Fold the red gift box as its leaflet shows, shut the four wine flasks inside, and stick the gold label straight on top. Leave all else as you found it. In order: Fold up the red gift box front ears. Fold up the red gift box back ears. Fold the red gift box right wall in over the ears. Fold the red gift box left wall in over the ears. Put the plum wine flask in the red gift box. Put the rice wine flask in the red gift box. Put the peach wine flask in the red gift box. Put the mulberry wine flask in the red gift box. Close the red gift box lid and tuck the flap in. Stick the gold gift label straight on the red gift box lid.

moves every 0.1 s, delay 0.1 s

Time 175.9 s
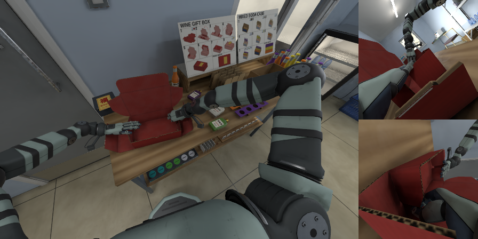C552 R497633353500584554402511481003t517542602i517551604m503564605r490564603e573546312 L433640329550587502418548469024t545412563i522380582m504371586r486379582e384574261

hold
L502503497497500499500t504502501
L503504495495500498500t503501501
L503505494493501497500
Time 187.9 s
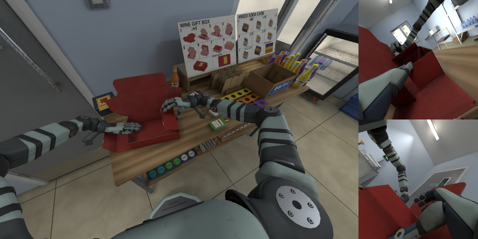C552 R486614348422558476445418484081t529474595i520568608m502571608r488562605e580586314 L432640327539591485412533466023t540411562i522380582m504371586r485379583e388569266

R500502496501503499500t492498499i499486498m501486498r501489498e507502496 Lt501501502
R500504493501505498500t496499500i499486498m501486498e513499494
R499505494502504494500t503500500i499491498m501488497e507490498 Lt500501502r500500499
R495506497503502489500t505502500
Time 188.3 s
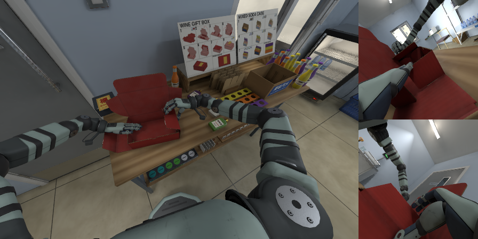C552 R486615347422558479444419485070t526472594i519552607m503555607r489548603e583586313 L432640327539591485412532466023t540411562i522380582m504371586r485379583e388569266

R492508498504501484500t505503501
R492510498504500483500t505504502
R495507498503500489500t505503502m499498500 Lt501501501
Rt505502501 Lr499498497
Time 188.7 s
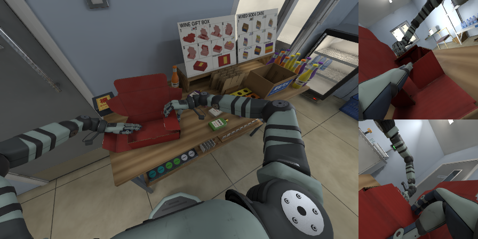C552 R484619346435574484428433483060t530474594i518546605m504546605r489546602e581576314 L432640327539591485412532466023t539411563i522380582m504371586r486380585e388569266

R500500499500500499500t502501499 Lr499498496
Rt496501499 Lr499498496
R499500499t498500499m501500500 Lr499497495
Rt506501500m502501500 Lr499497495
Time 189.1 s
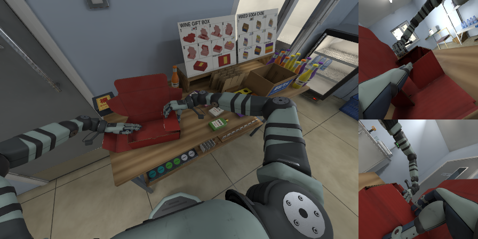C552 R484620346438577484426436482058t533475594i518546605m503545605r489546602e581575314 L432640327539591485412532465023t539411562i522380582m504371586r485380585e388569266

Rt511501500m502502499 Lr499497494
R497502499501500496500t507502501 Lr500497494
R494508497503500488500t495501501m499500500 Lr500496493
R492510496504500485500t487495498m498499501 Lr500496492
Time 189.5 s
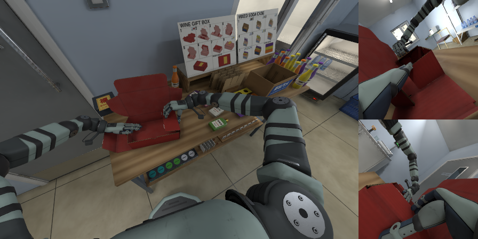C552 R484620346439578485424437482056t540478595i518546605m505546605r489546602e580574315 L432640327539591484412532465023t539411562i522380582m504371586r485379583e388569266

Rt488493495m497498501 Lr500496492
R497502499501501497500t499495496m498498501 Lr500496492
Rt507497496 Lr500498494
Rt509500499m501499500 Lr500500498
